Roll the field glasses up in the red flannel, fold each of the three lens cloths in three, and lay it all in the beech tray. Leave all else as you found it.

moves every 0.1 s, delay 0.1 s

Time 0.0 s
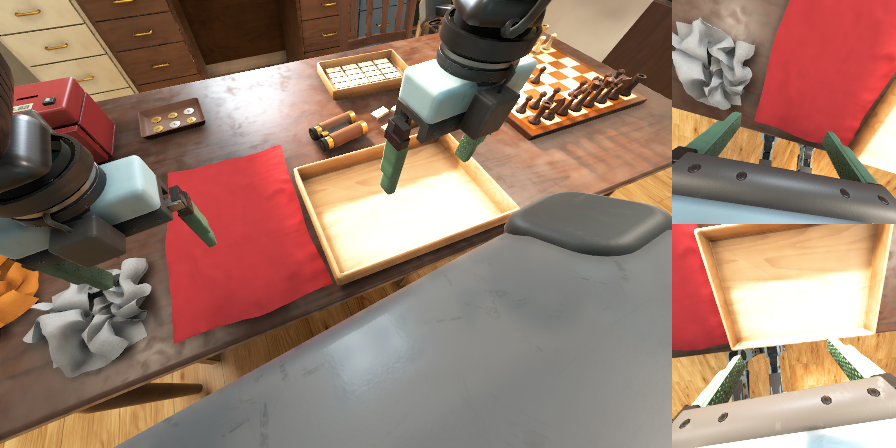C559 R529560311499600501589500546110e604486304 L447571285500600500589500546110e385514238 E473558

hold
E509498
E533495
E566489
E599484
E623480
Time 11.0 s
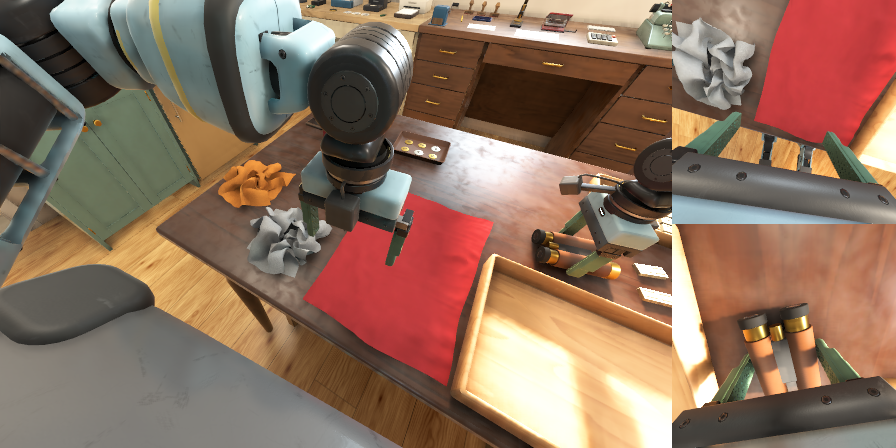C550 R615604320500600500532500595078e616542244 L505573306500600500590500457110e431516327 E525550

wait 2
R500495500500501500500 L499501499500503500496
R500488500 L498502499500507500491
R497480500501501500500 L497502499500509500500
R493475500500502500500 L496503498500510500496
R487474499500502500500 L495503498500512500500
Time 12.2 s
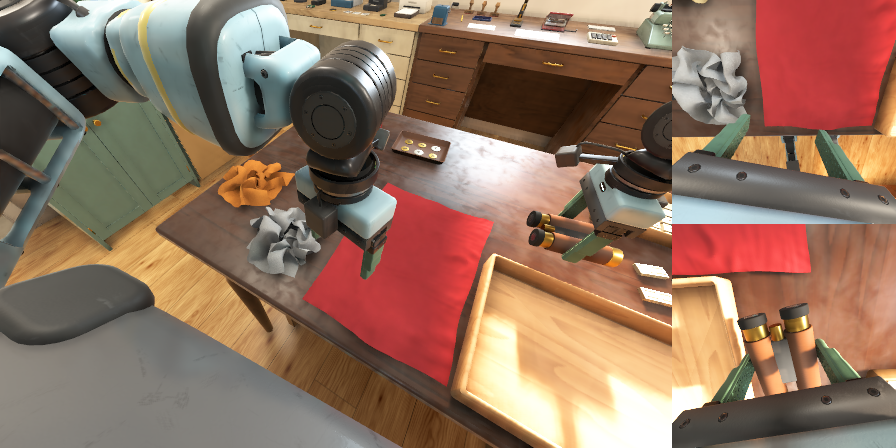C550 R602589319500600500538500592078e616534243 L502576304500600500569500428088e428519327 E525550

R459493498499503500500 L494505498500518500500
R457494497500503501500 L493505498500518500496
R455496497500503501500e491496510 L493506497500518500500e495503500
R454498497500503500500e488495513 L494506496500519500495e495502500
R453499497500503500500e485497516 L493505497500519500500
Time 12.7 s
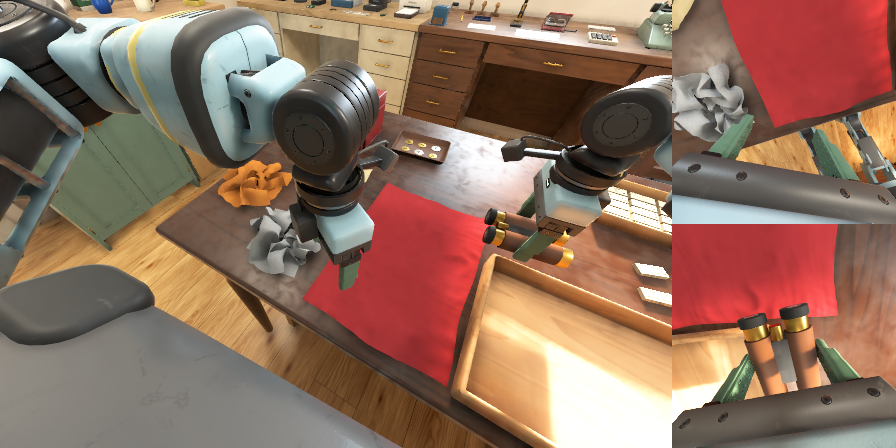C550 R579587318500600500543500590078e612533248 L498579303500600500541500409075e425522327 E525550

R454501497500503500500e485501515 L493505497500519500496
R455503497500503500500e483501516 L494505497500519500500
R457505497499503501500e482501516 L494506497500519500496
R459506498500503501500e481501516 L493506497500519500500
R461507498500503500500e481503515 L493505497500518500495
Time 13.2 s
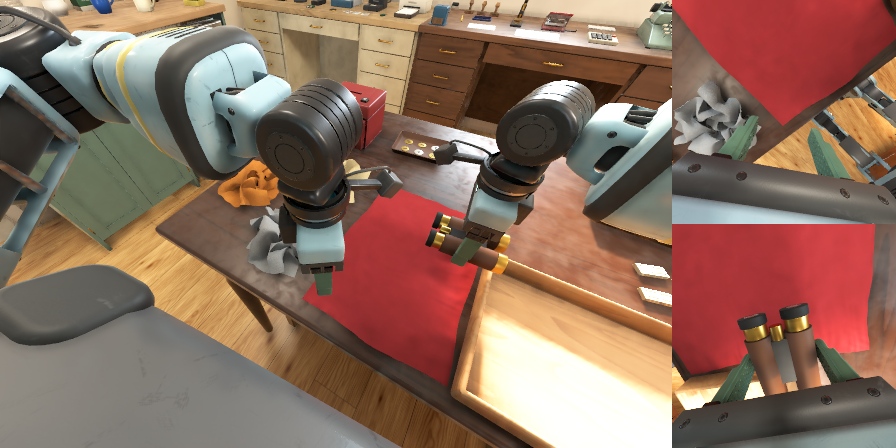C550 R552589317500600500549500587078e601532258 L494582301500600500501500400067e422525327 E525550

R465507498500502500500e481502514 L494504497500517500500
R469508498500502500500 L494505497500517500496
R474509498500502500500 L494505497500517500500
R478511498 L494505497500516500496
R485513499500501501500 L495504498500514500500
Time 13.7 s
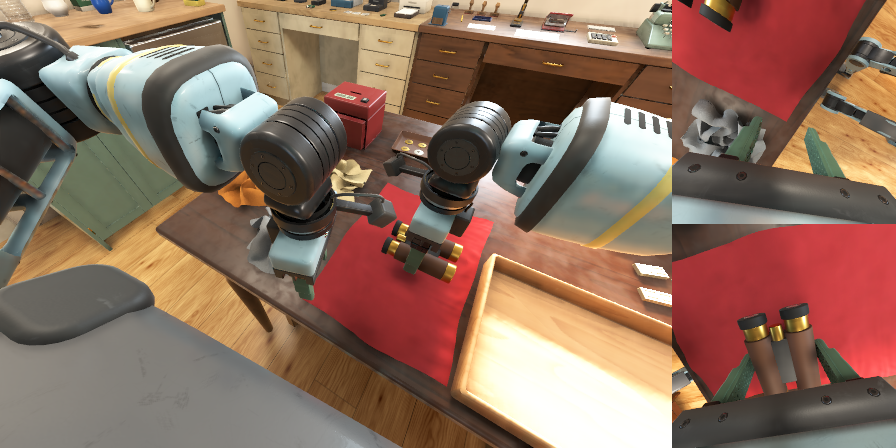C550 R536594316500600500552500585078e592535265 L491585300500600500470500405054e419528327 E525550

R491514500500502501500 L496504498500513500495
R496514500 L496503498500512500500
R499513500 L496503498500511500496
R500509500 L497503498500509500500
R500505500 L498502499500508500500
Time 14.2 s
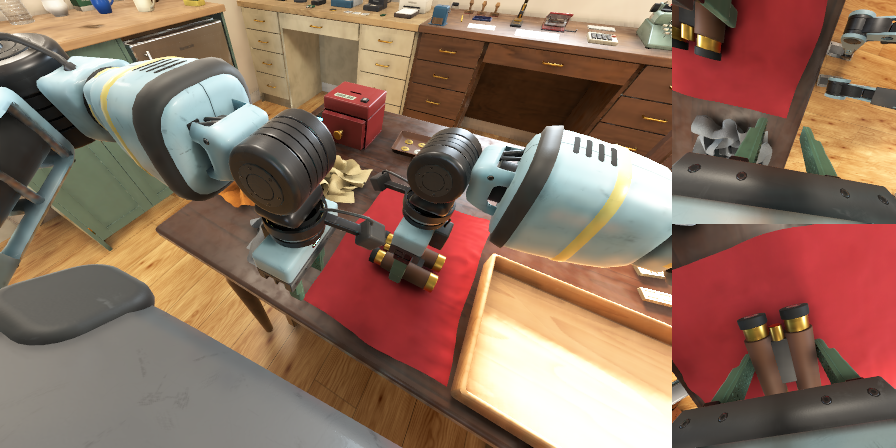C550 R534601316500600500554500584078e591539265 L489587299500600500451500413045e417529327 E525550

R500502500
L499500500
hold
R500499499
R500500499500500499522
hold
